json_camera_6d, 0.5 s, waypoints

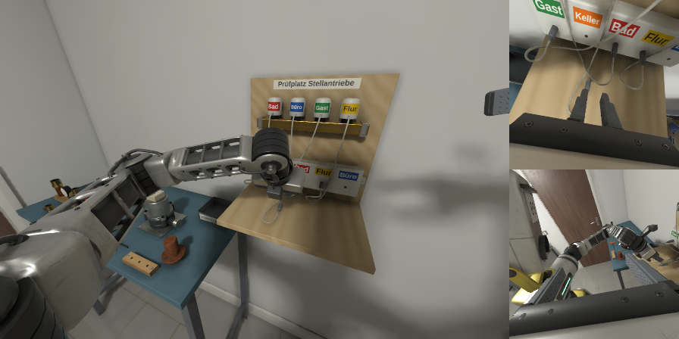R 200 -43 91, -93 12 34, 30 -27 92, 110. L 78 66 469, 24 48 85, 93 15 -34, 23. Base. Camera 341, 0 -91 -41
{"right": {"position": [0.200, -0.043, 0.091], "rotation": [-0.200, -0.957, -0.212, 0.301, -0.266, 0.916], "gripper": 0.110}, "left": {"position": [0.078, 0.066, 0.469], "rotation": [0.292, -0.865, 0.408, 0.927, 0.150, -0.345], "gripper": 0.023}, "base": [0.000, 0.000, 0.000]}

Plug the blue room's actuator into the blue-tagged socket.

{"right": {"position": [0.200, -0.043, 0.091], "rotation": [-0.200, -0.957, -0.212, 0.301, -0.266, 0.916], "gripper": 0.110}, "left": {"position": [0.063, 0.096, 0.497], "rotation": [0.295, -0.863, 0.410, 0.926, 0.153, -0.344], "gripper": 0.023}, "base": [0.000, 0.000, 0.000]}
